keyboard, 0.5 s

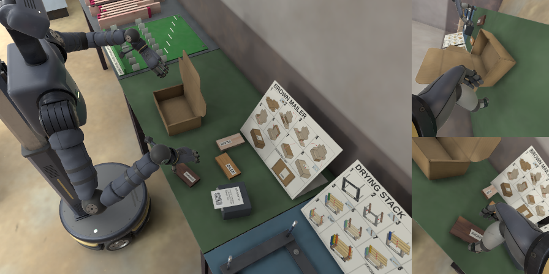R -96 1056 676, 0 100 0, 72 0 70, 79, tips 15 0 124, 21 93 125, 4 94 125, -13 94 122, -27 95 107. L -234 1003 1204, 46 87 19, -43 3 90, 37, tips 15 -21 124, 21 -72 125, 4 -73 125, -13 -73 122, -27 -75 109. Base. Camera 1933, 0 79 61, 100 0 0

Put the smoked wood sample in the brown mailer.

R> d3 f34 s2 L> x1
